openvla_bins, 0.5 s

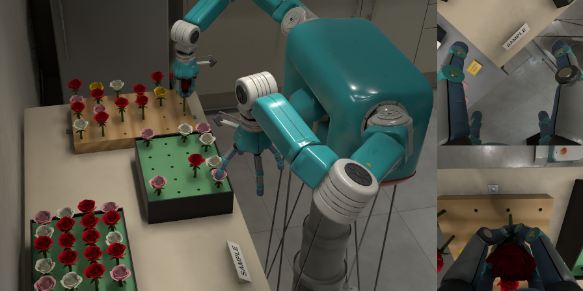R -108 -169 2139, -4 79 61, -54 49 -68, 2, tips 0 -5 123, 6 0 124, 0 10 123, -8 0 123. L 71 56 1499, -3 79 61, -26 -59 76, 126, tips 0 73 123, 73 0 123, 0 -73 123, -73 0 123. Base. Camera 1259, 3 -79 -61

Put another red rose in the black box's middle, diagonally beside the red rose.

124 131 40 128 128 128 0 128 130 127 127 128 126 128 126 127 130 128 127 128 128 128 128 128 128 255 128 128 128 128 128 128 128 128 128 128 128 128 128 128 128
